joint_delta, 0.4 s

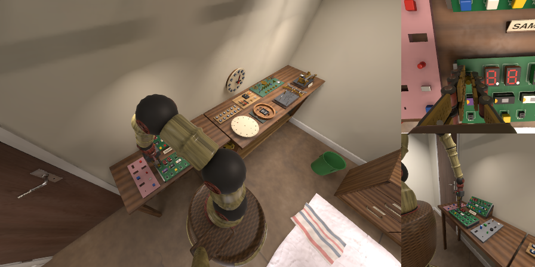R joints -15 16 44 93 0 27 16, 520 129 70, 0 0 -100, -2 -100 0, 9. Torso joints 276. Base. Camera 34 146 959, 45 -38 -81, -64 -77 0

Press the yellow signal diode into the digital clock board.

R500510504495500492500491 B500500500
